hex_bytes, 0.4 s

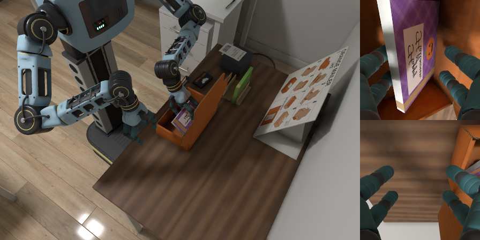R -118 810 468, 21 97 -15, 55 1 83, 61, tips 19 -39 131, 19 38 131, -19 38 131, -19 -38 131. L 45 903 614, 38 89 -25, 74 -46 -50, 60, tips 18 37 131, 19 -40 131, -19 -39 131, -19 34 131. Base. Camera 1776, 1 84 54, 100 -1 0

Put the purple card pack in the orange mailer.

80080080080080080075B80080080080080080080080080080080080080179E8A8A147F77FB565800800800800800800800800800800800800800800800
